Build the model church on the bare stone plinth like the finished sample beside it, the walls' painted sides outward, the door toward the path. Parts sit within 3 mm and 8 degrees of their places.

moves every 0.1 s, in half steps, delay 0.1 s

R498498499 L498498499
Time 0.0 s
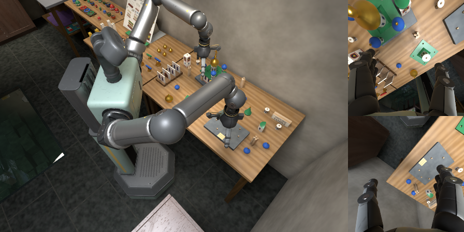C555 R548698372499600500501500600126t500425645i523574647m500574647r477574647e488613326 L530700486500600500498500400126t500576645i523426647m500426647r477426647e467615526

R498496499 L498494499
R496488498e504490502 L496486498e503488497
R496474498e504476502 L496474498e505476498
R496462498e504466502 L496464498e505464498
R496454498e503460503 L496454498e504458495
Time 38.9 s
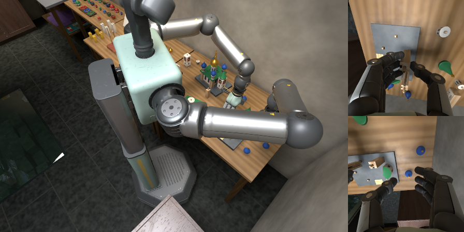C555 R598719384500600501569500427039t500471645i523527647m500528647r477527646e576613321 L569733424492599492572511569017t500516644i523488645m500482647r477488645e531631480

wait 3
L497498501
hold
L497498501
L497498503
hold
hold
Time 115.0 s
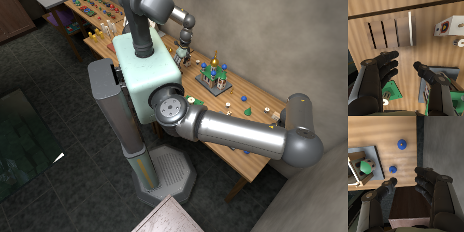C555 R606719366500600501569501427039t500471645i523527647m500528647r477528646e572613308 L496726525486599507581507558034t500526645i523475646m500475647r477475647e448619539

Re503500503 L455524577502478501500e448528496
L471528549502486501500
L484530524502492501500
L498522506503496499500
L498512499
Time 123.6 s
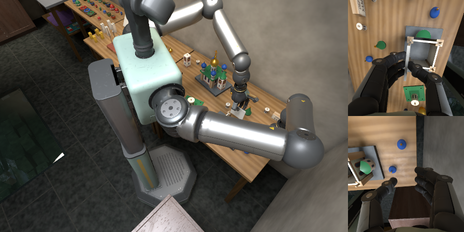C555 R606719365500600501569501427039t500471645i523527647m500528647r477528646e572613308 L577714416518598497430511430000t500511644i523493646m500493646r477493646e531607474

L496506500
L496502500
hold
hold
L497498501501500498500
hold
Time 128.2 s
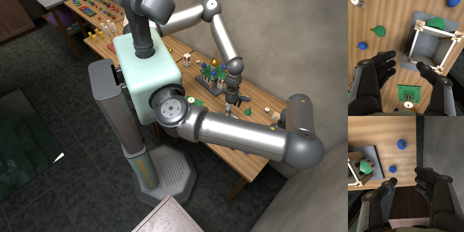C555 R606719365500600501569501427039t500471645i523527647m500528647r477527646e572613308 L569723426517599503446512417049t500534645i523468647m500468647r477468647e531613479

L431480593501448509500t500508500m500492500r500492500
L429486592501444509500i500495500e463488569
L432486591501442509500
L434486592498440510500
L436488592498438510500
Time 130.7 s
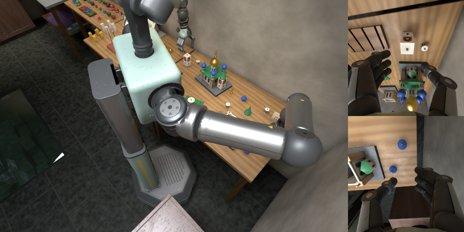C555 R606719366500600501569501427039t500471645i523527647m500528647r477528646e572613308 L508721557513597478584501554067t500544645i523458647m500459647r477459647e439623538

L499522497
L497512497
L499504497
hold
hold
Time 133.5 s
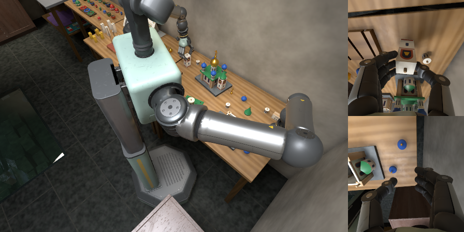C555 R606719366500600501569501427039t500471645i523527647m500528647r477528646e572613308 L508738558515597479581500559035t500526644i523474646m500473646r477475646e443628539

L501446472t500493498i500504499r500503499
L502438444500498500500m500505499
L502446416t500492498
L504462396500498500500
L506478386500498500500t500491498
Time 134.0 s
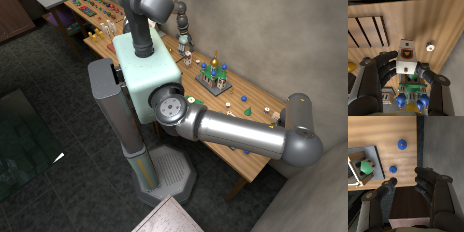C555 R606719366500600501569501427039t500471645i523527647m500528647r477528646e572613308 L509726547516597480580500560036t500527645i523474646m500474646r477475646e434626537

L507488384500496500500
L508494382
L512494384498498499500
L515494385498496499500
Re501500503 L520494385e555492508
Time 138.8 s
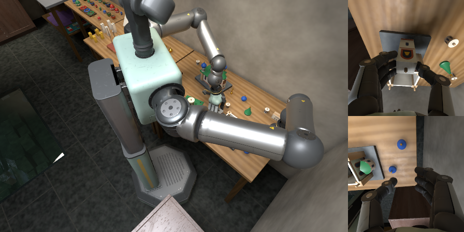C555 R606719365500600501569501427039t500471645i523527647m500528647r477527646e572613307 L552734424519596482570499571038t500528645i523473646m500473646r477474647e519635503

Lt500501500i500498500m500498500r500498500
Li500498500m500498500r500498500
Lt500505500i500495500m500495500r500494500
Lt500507500i500494500m500495500r500493500
Lt500506500
hold
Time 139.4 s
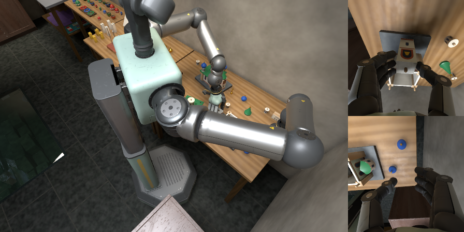C555 R606719365500600501569501427039t500471645i523527647m500528647r477527646e572613307 L552734424519596482570499571044t500531645i523470646m500470647r477470647e519635503

L497496501i500499500r500499500
L497484501t500504500i500496500m500496500r500496500
L495468502t500507500i500493500m500492500r500493500
L483458515502500501500t500509500i500491500m500491500r500491500
L465456531505500504500m500493500
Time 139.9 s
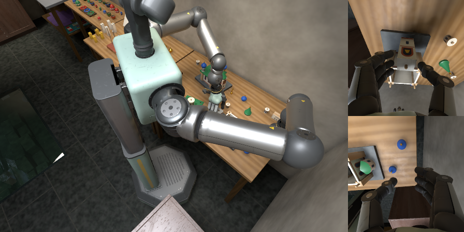C555 R606719365500600501569501427039t500471645i523527647m500528647r477528646e572613307 L552730424519596482570500571056t500537645i523464646m500464647r477464647e519633503

L440472551508500508500
L422490567511500511500e468480541
L415502573512500512500e467482538
L415508575512500512500e462488538
L415514573512500512500
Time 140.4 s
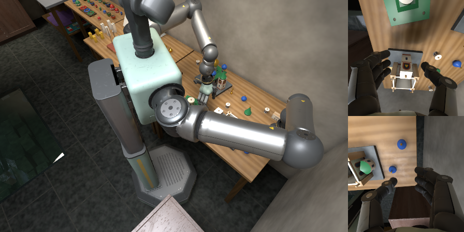C555 R606719365500600501569501427039t500471645i523527647m500528647r477527646e572613307 L536725438512599489570499571069t500544645i523457646m500458647r477457647e511626512

L416522571512500512500
L424532562511502511500
L437542552509502510500
L461542531506500507500
L483534515505500504500
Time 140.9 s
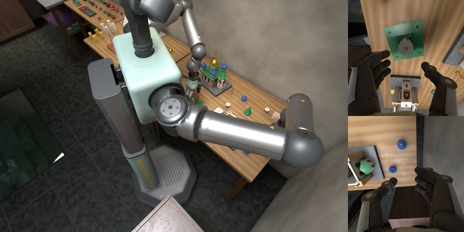C555 R606719365500600501569501427039t500471645i523527647m500528647r477528646e572613308 L516731455503600498571499570069t500544645i523457646m500458647r477457647e501630522

L494522504
L498512499
L499506497
hold
hold
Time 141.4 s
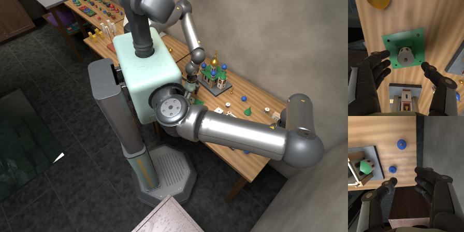C555 R606719365500600501569501427039t500471645i523527647m500528647r477527646e572613308 L513738458500600501571499570069t500544645i523457646m500458647r477457647e500634521

L497498501
hold
hold
L498506499t500498500i500502500m500502500r500502500e504496500
L497514501t500494500i500506500m500505500r500505500e503502499
L497526501t500491500i500509500m500509500r500509500
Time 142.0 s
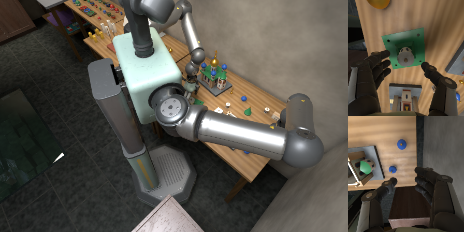C555 R606719365500600501569501427039t500471645i523527647m500528647r477528646e572613308 L513738458500600501571499570069t500544645i523457646m500458647r477457647e501633521

L497536501t500489500i500511500m500511500r500511500
L498534499t500488500i500512500m500512500r500512500
L498526499t500488500i500511500m500512500r500512500
L498516499t500493499i500503500m500504499r500504499
L497510501t500499500m500501500r500501500
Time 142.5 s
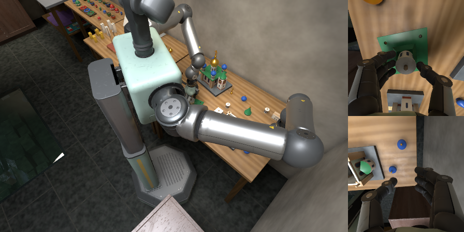C555 R606719365500600501569501427039t500471645i523527647m500528647r477528646e572613308 L513747458500600501571500570042t500531645i523472646m500471647r477471647e501639520

L498508499i500502500r500502500
L498506499t500493499i500504500m500504500r500504500
Lt500481494i500510498m500511498r500510498
L497500501t500470488i500515496m500516495r500515495
Lt500474489i500512496m500517495
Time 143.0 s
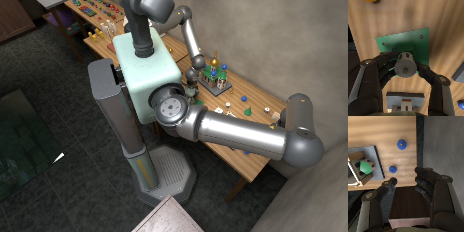C555 R606719365500600501569501427039t500471645i523527647m500528647r477528646e572613308 L513749458500600501571499570038t500528645i523475646m500472647r477475647e501640520

Lt500479492i500508498m500518496r500509498
Lt500485495i500501500m500516497r500506499
Lt500488497i500499501m500514498r500505499
L496500498t500491498i500497501m500513498r500503499
Lt500493498i500497501m500511498r500502499
L498500499t500495499i500496501m500510498r500500501
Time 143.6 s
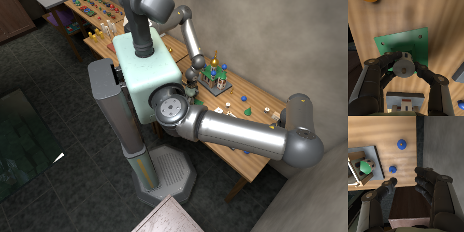C555 R606719365500600501569501427039t500471645i523527647m500528647r477528646e572613308 L513749458500600501571500570036t500524644i523483645m500470647r477481645e500640520

Lt500496499m500509498r500499500
Lt500497500m500508499
Lt500497500i500498501r500499500
L498492499t500498500
L498478499
L502454496t500497499
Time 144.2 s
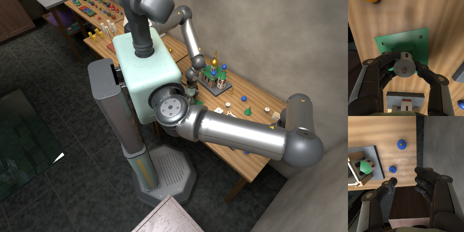C555 R606719365500600501569501427039t500471645i523527647m500528647r477528646e572613308 L513749458500600501571499570038t500525645i523479646m500470647r477479646e501640520

L507424494500504500500t500498499i500499500m500506499r500499500
L518406482500506500500e524432490
L533404468500508500500t500498499i500498500m500505499r500498500
L547416455500510500500t500496499i500499500m500507498r500499500
L558428444500510500500t500494498i500501499m500508498r500501500e556422443
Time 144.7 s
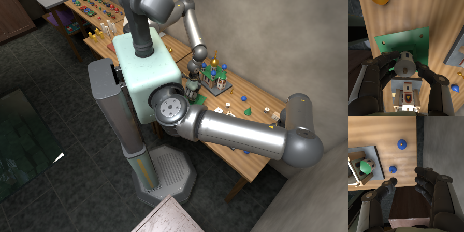C555 R606719365500600501569501427039t500471645i523527647m500528647r477528646e572613308 L517729454500600500574499567038t500527645i523477646m500471647r477478646e505627518

L567440437502510501500t500491498i500503499m500509498r500503500e561426432
L572450432502510501500t500490497i500503499m500509498e555452425
L573462429500510500500e547474433
L575468429498510499500t500492498m500509498e543466423
L575472429498510499500t500494498m500508498e539458417
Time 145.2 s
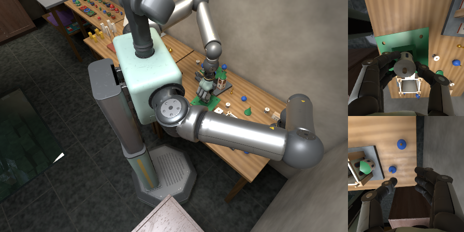C555 R606719365500600501569501427039t500471645i523527647m500528647r477528646e572613308 L536714436500600501580499560037t500525645i523479645m500471647r477480646e520612500

L575478429500512500500t500495499i500500501e535472415
L578482426501510498500t500496499i500499500e534488412
L579488425499510497500r500499500
L573504433498508499500t500496499i500499500m500507498
L561524443498506499500t500497499
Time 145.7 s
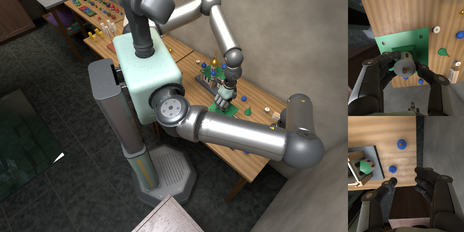C555 R606719365500600501569501427039t500471645i523527647m500528647r477527646e572613308 L556709419500600501585499553037t500526645i523479646m500471647r477480646e530606477

L542534461499504497500t500496499m500509498
L518532482t500495499
L503526497501502498500t500493499i500501500m500510498r500501500
L499516502
L497508501
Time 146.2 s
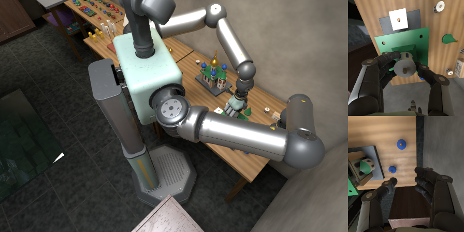C555 R606719365500600501569501427039t500471645i523527647m500528647r477528646e572613308 L569716407500600501587499549037t500526645i523479646m500471647r477479646e534612464

Lt500494499m500508499
Lt500496499i500499500m500507499r500499500
Lt500497499
Lt500498499i500498500m500506498r500498500
Li500498501m500506499
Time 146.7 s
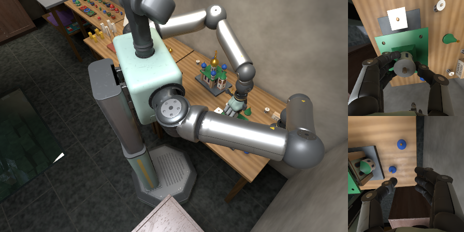C555 R606719365500600501569501427039t500471645i523527647m500528647r477528646e572613308 L569718407500600501587499548038t500526645i523479646m500471647r477479646e534613464

Lt500498500
Lt500496499m500507498r500501500
Lt500494498i500502499m500509498
Li500502499m500508498
L495496502
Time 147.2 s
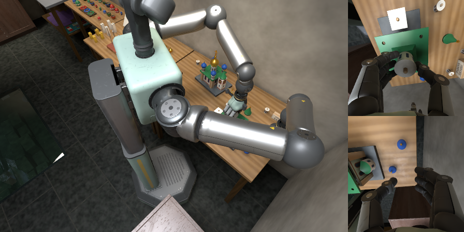C555 R606719365500600501569501427039t500471645i523527647m500528647r477528646e572613308 L569718407500600501587499548038t500527645i523477647m500472647r477478646e534613464

hold
hold
L497498501t500494499m500509498r500501500
Li500501500
L497502501496498498500t500493498
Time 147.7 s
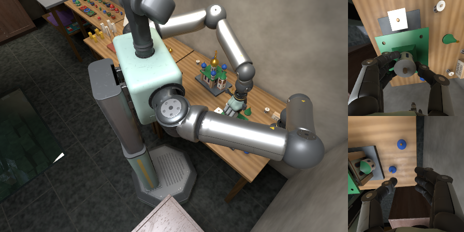C555 R606719365500600501569501427039t500471645i523527647m500528647r477527646e572613308 L569717408501600501587499549037t500526645i523479646m500472647r477479646e534613464

L497504501494496498500
L497506503t500494499m500507499
L497508503t500495499i500499500r500499500
L496512500t500496499
L496512498t500497499m500507498
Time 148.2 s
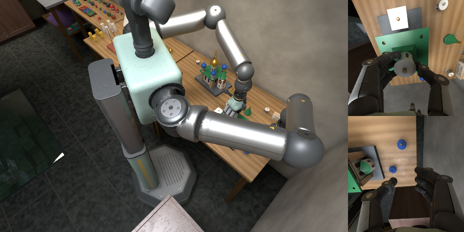C555 R606719365500600501569501427039t500471645i523527647m500528647r477527646e572613308 L569719408501600498587500550037t500526645i523479646m500471647r477480646e534614466

L497512501r500499500
L497510503
L497508503t500495499m500508498
L497506501t500493498i500501500r500501499
Lt500492498m500509498r500502500
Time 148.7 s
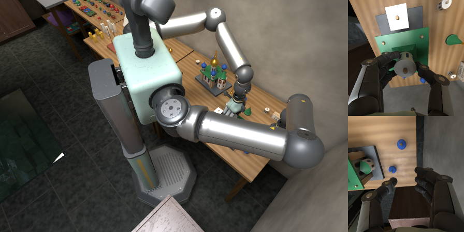C555 R606719365500600501569501427039t500471645i523527647m500528647r477528646e572613308 L568723408501600499587500550038t500527645i523478646m500472647r477479646e535617466

hold
Lr500501500
Lm500508499
L497500501t500495499m500506499
Lt500498500m500502500
L497498501t500501500m500500499
Li500499500m500499500r500499500
Lt500501500i500498500r500498500
Lt500501500m500499500
Lt500503500i500496500m500497500r500496500
L496498500t500508500i500491501m500494500r500491501
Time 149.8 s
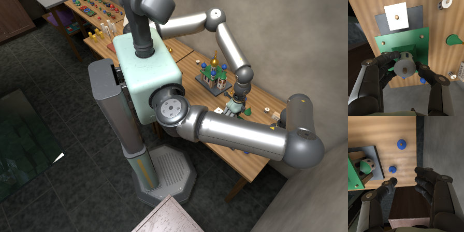C555 R606719365500600501569501427039t500471645i523527647m500528647r477528646e572613308 L569723408501600499587500550041t500528645i523478646m500470647r477479646e535617465

Lt500509500i500489501m500492500r500487501
L497498501t500507500i500490501m500495500
Li500494500m500499500
R497496501
R497488501e502488505 L497488501m500502500e500486496
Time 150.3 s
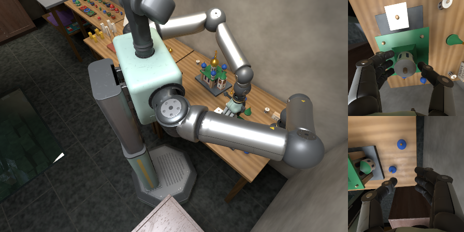C555 R606719365500600501569501427039t500471645i523527647m500528647r477528646e572613308 L569723407501600498587500550055t500536645i523466647m500463647r477466647e535617465

R497472501e502472505 L497472501i500499500e500470496
R497456501e502462505 L497456501e501460498
R496448500e503458503 L496448500e501456498
R496448500e502456505 L496448500e501454498
R497454501e502456505 L497454501e502458496
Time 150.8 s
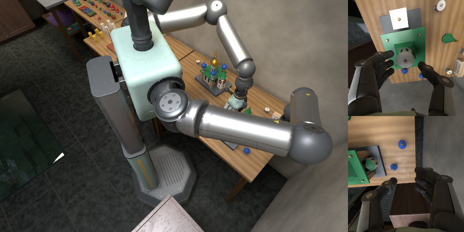C555 R606711365500600501569501427039t500471645i523527647m500528647r477528646e571605307 L569715407501600498587499550054t500536645i523465647m500465647r477466647e534609465

R497468501e505464509 L497468501e502466496
R497486501 L497486503
R497496501
hold
hold
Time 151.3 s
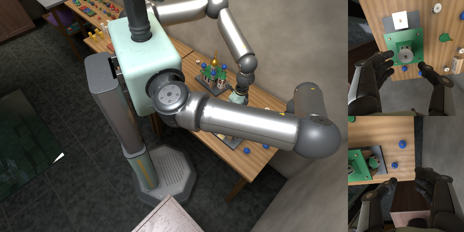C555 R606704365500600501569501427039t500471645i523527647m500528647r477528646e572598308 L568709408501600499587500550054t500536645i523465647m500465647r477466647e535601465

hold
L497488507500498500500
L499480517500496500500
L502490542500492500500
L504506569500488500500
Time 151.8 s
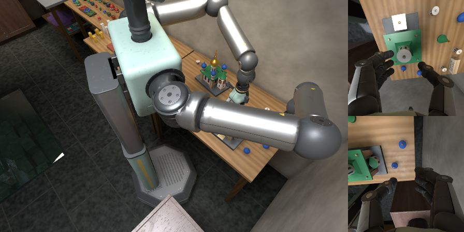C555 R606704365500600501569501427039t500471645i523527647m500528647r477528646e572598308 L569707409501600499586500551054t500536645i523465647m500465647r477466647e534600467

L509524588500482500500
L509534593503478499500
L508542594503474499500
L508546590502474501500
L506554585502474501500
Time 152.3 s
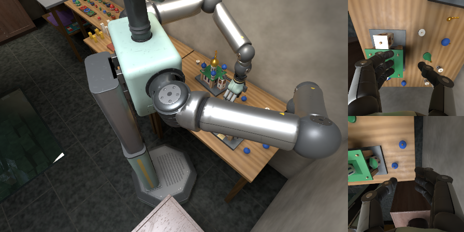C555 R606704365500600501569501427039t500471645i523527647m500528647r477528646e572598308 L572715434502600500574499568054t500536645i523465647m500465647r477466647e530604482

L506564578500474500500e490538530
L505576567500474500500
L504582552501478498500
L501580535503482499500
L500570520502486501500
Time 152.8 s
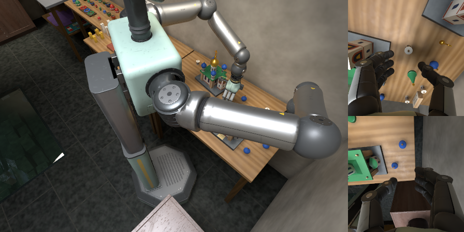C555 R606704365500600501569501427039t500471645i523527647m500528647r477527646e572598308 L573735452501600501557499582054t500536645i523465647m500465647r477466647e527616489

L499550508500490500500
L497532503
L497516501
L496510500
L497504501
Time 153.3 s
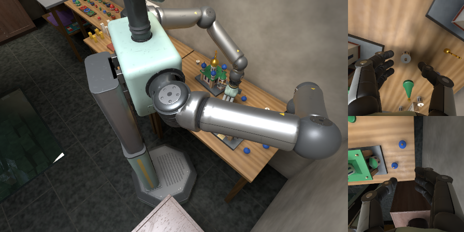C555 R606704365500600501569501427039t500471645i523527647m500528647r477527646e572598307 L573746453500600502552498586054t500536645i523465647m500465647r477466647e527626487

hold
hold
L497504501t500498500i500502500m500502500r500502500
L497510503t500495500i500505500m500506500r500505500
L497522503500498500500t500491500i500509500m500509500r500509500
L497528501t500489500i500511500m500511500r500511500
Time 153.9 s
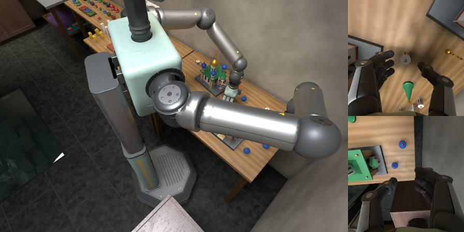C555 R606704365500600501569501427039t500471645i523527647m500528647r477528646e572598308 L573747454500600502552498586052t500535645i523467647m500466647r477467647e527627486

L496526500t500488500i500512500m500512500r500512500
L496520500t500487500i500512500m500512500r500512500
L497514501t500496499i500502500m500503499r500502500
L497508501t500499500i500501500m500502500r500501500
L497506501i500502500r500502500
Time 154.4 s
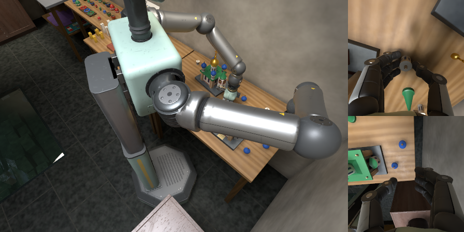C555 R606704365500600501569501427039t500471645i523527647m500528647r477528646e572598308 L573754454500600502551498586023t500521645i523481647m500481647r477482647e527632484

L497504501t500497499i500502499m500502499r500502499
Lt500493498i500504499m500504499r500504499
Lt500490496i500504498m500506498r500505498
Lt500490497i500504499
Lt500492498m500507498
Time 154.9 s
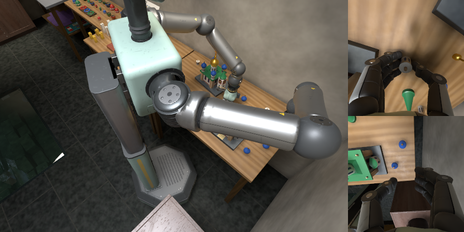C555 R606704365500600501569501427039t500471645i523527647m500528647r477528646e572598308 L573755454500600502551498586022t500520644i523483646m500481647r477483646e527633483

L497496501t500494499
L497484501m500510497r500501500
L496466498t500494498i500501500r500501500
L494440493500504500500e505456515
L490416483500506500500e506436516
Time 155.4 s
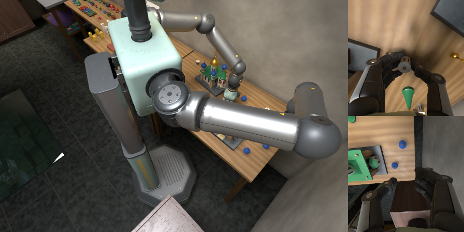C555 R606704365500600501569501427039t500471645i523527647m500528647r477528646e572598308 L573752453500600502551498586020t500517644i523486645m500480647r477487645e527631485

L480408466500510500500
L471412449500512500500
L464424435500512500500
L460434425499514502500
L455444416499514502500
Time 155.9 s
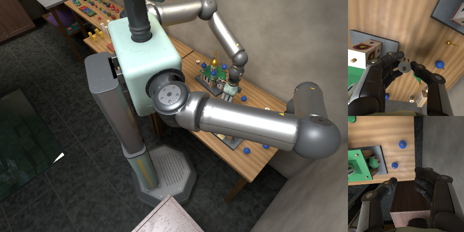C555 R606704365500600501569501427039t500471645i523527647m500528647r477528646e572598307 L568730442501600502559498581020t500517644i523487645m500480647r477487645e528615488

L454452414500514500500
L453462411500514500500
Re502500505 L453472411497512501500e519488445
L454492418497510501500
L462512434500506500500
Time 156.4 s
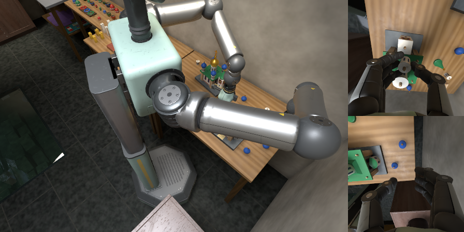C555 R606704365500600501569501427039t500471645i523527647m500528647r477528646e572598308 L558718420501600501568498573020t500517644i523487645m500480647r477487645e532609477

L478524460500504500500
L491526485
L496520498
L497512503
L497504501
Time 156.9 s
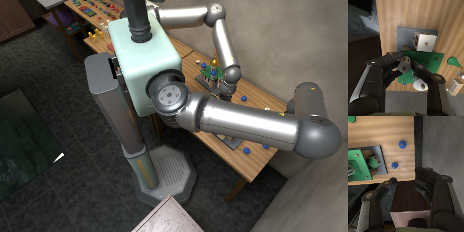C555 R606704365500600501569501427039t500471645i523527647m500528647r477528646e572598308 L552723408501600501571499570020t500517644i523487645m500480647r477487645e534614468

L497500501
hold
Lm500511496r500501500
hold
hold
